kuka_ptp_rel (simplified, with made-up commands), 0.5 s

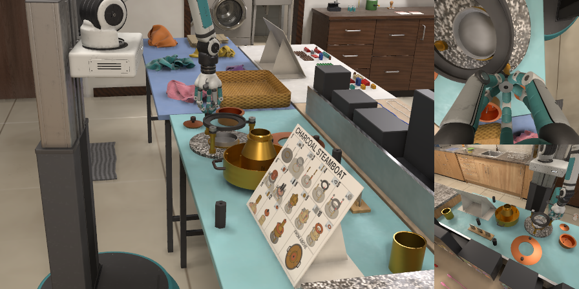R joints -40 49 113 0 18 -78, 407 296 122, 0 0 -100, -48 88 0, 21, tips 0 -19 147, 17 -6 147, 10 14 147, -11 16 147, -19 -6 146. Torso joints 860. Base. Camera 325 -1762 847, 5 92 -39, 100 -5 2

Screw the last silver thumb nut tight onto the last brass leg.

PTP_REL {A1 -0.06, A2 0.15, A3 -0.37, A4 0.42, A5 0.41, A6 56.27}
GRIP(6.7)
